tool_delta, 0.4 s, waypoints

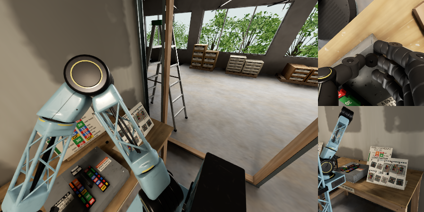R -402 720 62, 0 100 0, -96 0 -29, 19, tips 0 -21 176, 30 13 176, 0 21 178, -30 13 176. Base. Camera 836, 0 56 83, 100 0 0

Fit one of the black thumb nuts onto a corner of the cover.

R502500501500500599485t500510497i500499500m500488496r500499500 B500500500
